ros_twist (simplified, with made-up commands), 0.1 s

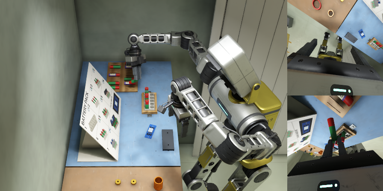R 311 -524 118, 10 53 -84, -87 -37 -33, 17. L 341 23 335, 0 0 -100, 0 -100 0, 110. Base. Camera 831 918 1484, -26 -67 -70, -93 36 0

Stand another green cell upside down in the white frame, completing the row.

right_twist: {linear: {x: 0.024, y: 0.124, z: 0.008}, angular: {x: 0.54, y: 0.27, z: -0.40}}
right_gripper: {position: 0.013}
left_twist: {linear: {x: 0.000, y: 0.000, z: 0.000}, angular: {x: 0.00, y: 0.00, z: 0.00}}
left_gripper: {position: 0.110}
cmd_vel: {linear: {x: 0.000, y: 0.000}, angular: {z: 0.00}}
